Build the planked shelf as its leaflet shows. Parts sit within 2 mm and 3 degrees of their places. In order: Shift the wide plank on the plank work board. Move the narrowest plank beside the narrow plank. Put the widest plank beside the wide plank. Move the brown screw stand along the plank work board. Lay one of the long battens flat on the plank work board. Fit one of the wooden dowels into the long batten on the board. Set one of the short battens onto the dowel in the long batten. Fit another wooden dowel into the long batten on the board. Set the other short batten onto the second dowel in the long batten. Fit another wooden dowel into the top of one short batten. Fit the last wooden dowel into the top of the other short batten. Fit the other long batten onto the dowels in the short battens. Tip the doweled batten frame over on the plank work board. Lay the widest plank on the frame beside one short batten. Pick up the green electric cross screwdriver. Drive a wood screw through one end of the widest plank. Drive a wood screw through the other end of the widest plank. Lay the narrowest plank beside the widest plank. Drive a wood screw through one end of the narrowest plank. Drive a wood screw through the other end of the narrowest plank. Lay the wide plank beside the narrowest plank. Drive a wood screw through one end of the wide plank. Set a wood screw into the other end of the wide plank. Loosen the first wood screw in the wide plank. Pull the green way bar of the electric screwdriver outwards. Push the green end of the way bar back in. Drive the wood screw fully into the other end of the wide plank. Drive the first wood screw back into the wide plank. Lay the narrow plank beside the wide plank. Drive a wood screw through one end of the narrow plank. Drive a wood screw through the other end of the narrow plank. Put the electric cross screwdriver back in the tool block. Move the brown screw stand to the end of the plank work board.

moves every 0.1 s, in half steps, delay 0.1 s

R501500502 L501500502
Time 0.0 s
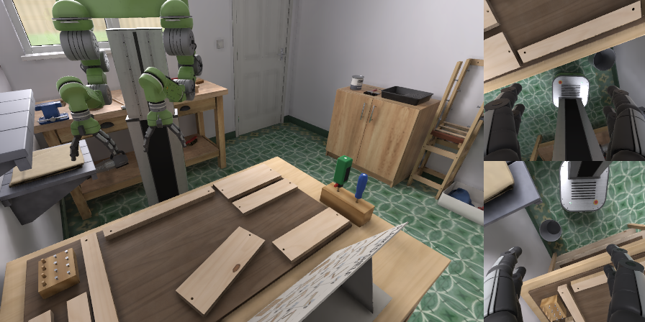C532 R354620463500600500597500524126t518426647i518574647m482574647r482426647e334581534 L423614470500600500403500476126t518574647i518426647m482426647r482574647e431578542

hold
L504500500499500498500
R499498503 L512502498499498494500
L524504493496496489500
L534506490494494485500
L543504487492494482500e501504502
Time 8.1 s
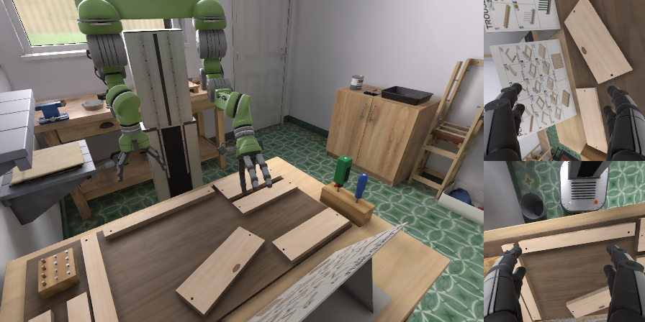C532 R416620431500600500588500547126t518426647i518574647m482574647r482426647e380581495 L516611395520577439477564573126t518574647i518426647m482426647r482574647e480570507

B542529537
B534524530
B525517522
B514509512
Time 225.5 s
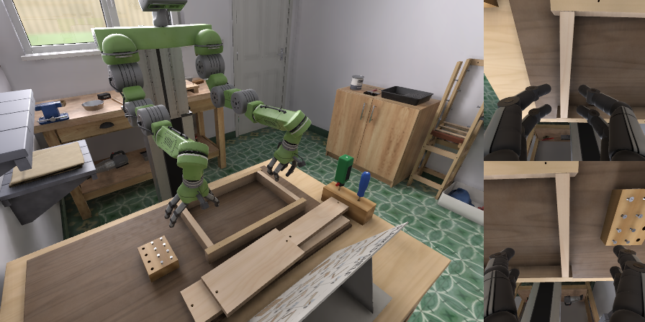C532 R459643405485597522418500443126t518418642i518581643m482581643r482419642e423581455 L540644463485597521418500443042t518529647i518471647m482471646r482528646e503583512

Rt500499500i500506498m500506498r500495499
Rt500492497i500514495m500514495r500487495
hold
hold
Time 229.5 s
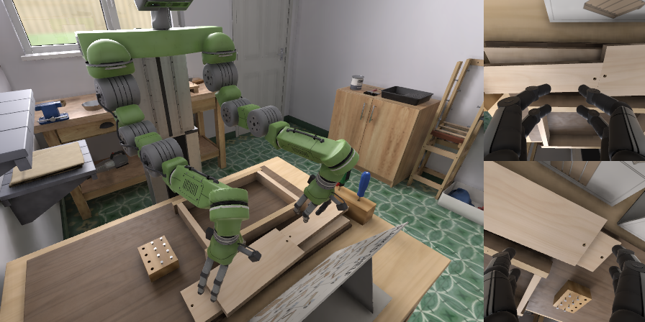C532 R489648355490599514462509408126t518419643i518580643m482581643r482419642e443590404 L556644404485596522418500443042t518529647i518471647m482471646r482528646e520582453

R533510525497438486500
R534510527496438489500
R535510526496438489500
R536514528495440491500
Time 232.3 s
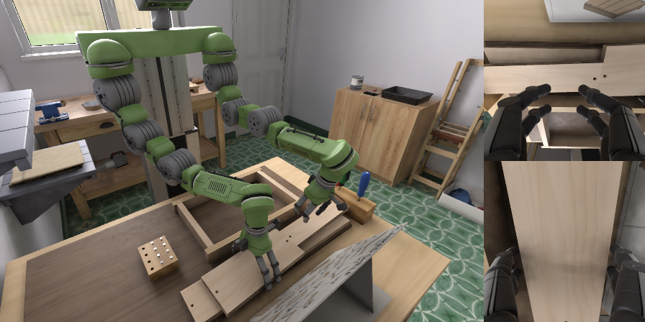C532 R510663367500600500562500422126t518425646i518577645m482577645r482422644e449605415 L556644404485596522418500443042t518529647i518471647m482471646r482528646e520582453

Ri500496501m500496501r500503502
Rt500501500i500495501m500496501r500504502
Rt500503500i500499500m500494500r500504501
Rt500501500m500500501r500504501
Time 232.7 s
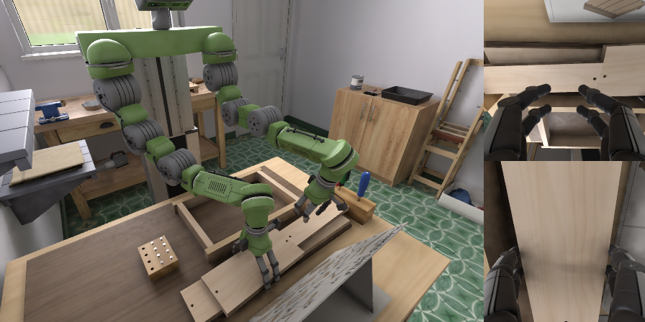C532 R510663367500600500562500422126t518427647i518572646m482573646r482425646e449605415 L556644404485596522418500443042t518529647i518471647m482471646r482528646e520582453

Ri500499500m500499500
Rt500519505i500469506m500469506r500529507
Rt500541505i500439501m500438500r500559502
Rt500557500i500419488m500419487r500581490
hold
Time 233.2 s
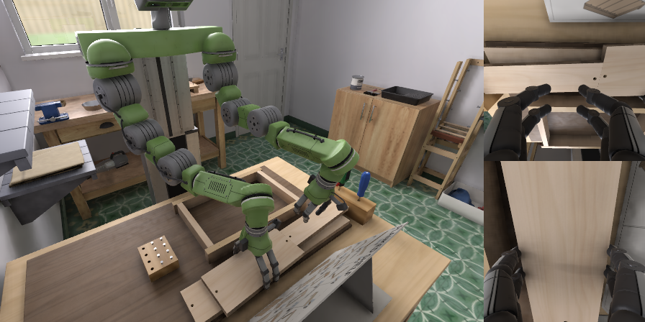C532 R510663368500600500562500422123t518430648i518569647m482569647r482430647e449605415 L556644404485596522418500443042t518529647i518471647m482471646r482528646e520582453

Rm500420487
hold
Ri500420488
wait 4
R497500499
hold
hold
hold
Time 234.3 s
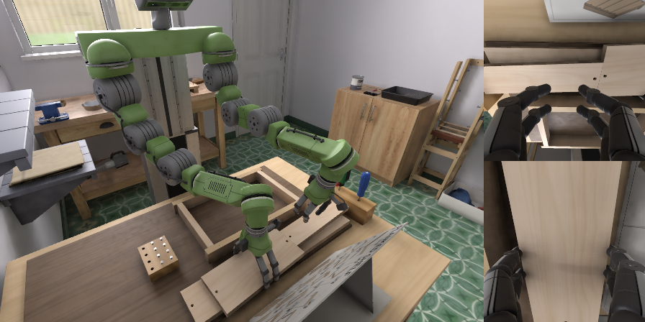C532 R510663367500600501562501422123t518430648i518569647m482569647r482430647e449604414 L556644404485596522418500443042t518529647i518471647m482471646r482528646e520582453

R497478502e502498499 L513484506499498498500
R499454505500498500500e502494499 L529468514499496498500
R505434520499480498500 L550446522498494497500
R506432543500460496500 L562434532496490493500
R509446576501446493500 L572422537495486491500
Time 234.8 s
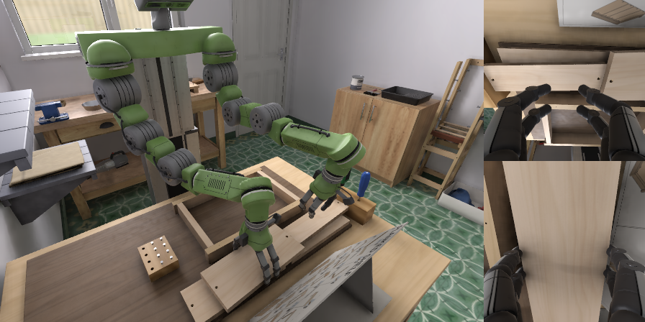C532 R511656368500600501566500425123t518430648i518569647m482569647r482430647e449604415 L562639405485597521419500441042t518529647i518471647m482471646r482528646e523579454

R512462601502440492500 L572422542493484492500
R513476615502442492500 L572418542492482491500e537460520
R513482619501446495500 L573420544491482489500
R514486621500450496500 L571418544491480489500
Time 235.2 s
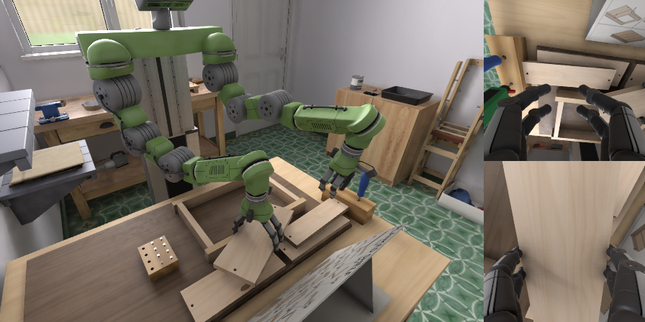C532 R513649386505600502589496456123t518430648i518569647m482569647r482430647e447608424 L578623413489598515426502433042t518529647i518471647m482471646r482528646e530569459

R514488621499454498500 L568420546492480491500
R515488620499456498500 L566420547492480491500
R518486621498456501500 L565418550492480491500
R520488620498456501500 L562420552492482491500e535462526
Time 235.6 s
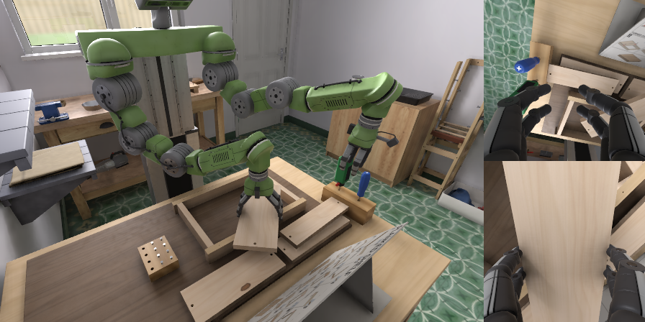C532 R517647411507600503599494487123t518430648i518569647m482569647r482430647e445611436 L593607422494600508437502423042t518529647i518471647m482471646r482528646e537559464

R522488619498456501500 L560420553492484491500e537466525
R525488617498456504500e512496525 L551430549494486494500e534464524
R529490615496456505500 L543434542495490496500
R531494611497454506500 L530450533496494498500
